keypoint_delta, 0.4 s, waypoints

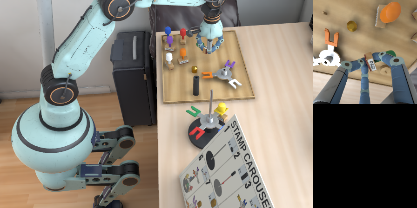R 153 838 1031, 0 100 3, 18 -3 98, 11, tips 0 -1 145, 24 14 145, -10 6 141. Base. Camera 1644, -5 74 67, 100 7 0

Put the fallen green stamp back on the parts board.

R500507500502500511498501489t500507496i481488490m504497497
